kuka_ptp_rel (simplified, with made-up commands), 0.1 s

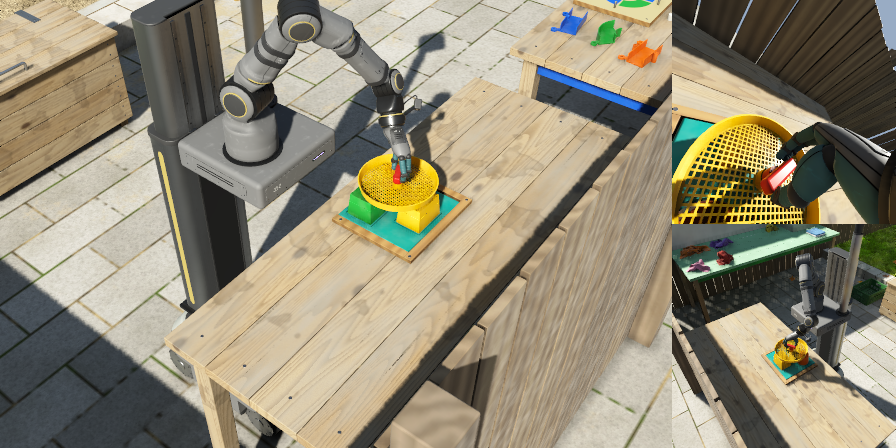R joints -12 27 37 124 111 -58 -43, 380 186 124, 1 0 -100, 77 -64 0, 32, tips 1 17 103, 17 58 105, 7 64 106. Torso joints 576. Base. Camera 1181 -1033 1335, -46 56 -69, 78 63 -2

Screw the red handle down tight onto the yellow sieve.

PTP_REL {A1 -0.74, A2 1.75, A3 -0.55, A4 -2.88, A5 3.06, A6 -3.19, A7 2.87}
GRIP(17.1)
SET_thumb({thumb_x -0.2, thumb_y 1.4, thumb_z -0.8})
